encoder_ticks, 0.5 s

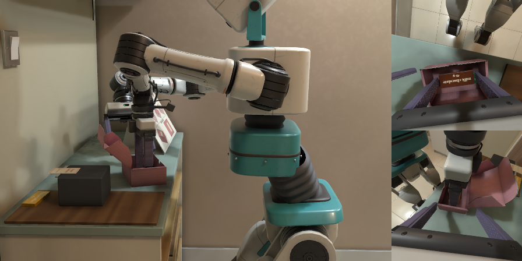R joints 72 40 -70 85 -67 87 -75, 451 -100 71, -29 55 -79, 89 46 0, 122. L joints 104 7 -111 96 -77 70 -70, 398 -21 25, 0 0 -100, -43 90 0, 113. Torso joints 288. Base. Camera 104 1290 412, 10 -98 -19, -99 -10 1
2872,2502,1249,3013,1284,3036,1200,122,3237,2124,785,3143,1172,2843,1249,113,288,0,0,2048

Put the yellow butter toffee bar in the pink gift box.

2872,2502,1249,3013,1283,3037,1200,122,3291,2147,839,3156,1227,2903,1235,113,288,0,0,2048
